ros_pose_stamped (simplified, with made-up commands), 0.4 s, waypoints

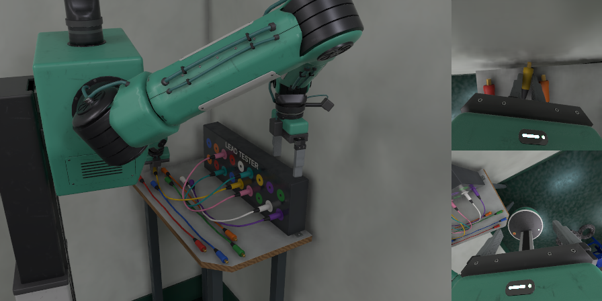R 489 -108 1220, 0 0 -100, 0 -100 0, 110. L 287 730 815, 0 42 -91, 100 -1 -1, 18. Base. Camera 21 -1059 1738, 28 86 -42, 95 -31 0
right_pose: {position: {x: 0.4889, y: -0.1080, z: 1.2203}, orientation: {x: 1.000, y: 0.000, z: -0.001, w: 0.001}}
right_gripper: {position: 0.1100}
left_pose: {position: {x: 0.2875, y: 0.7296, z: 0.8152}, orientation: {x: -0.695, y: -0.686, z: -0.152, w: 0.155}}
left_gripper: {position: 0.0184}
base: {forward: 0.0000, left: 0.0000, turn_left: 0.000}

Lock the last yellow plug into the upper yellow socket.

right_pose: {position: {x: 0.4891, y: -0.1075, z: 1.2204}, orientation: {x: 1.000, y: 0.000, z: -0.001, w: 0.000}}
left_pose: {position: {x: 0.2877, y: 0.7118, z: 0.8383}, orientation: {x: -0.716, y: -0.664, z: -0.155, w: 0.150}}
left_gripper: {position: 0.0002}
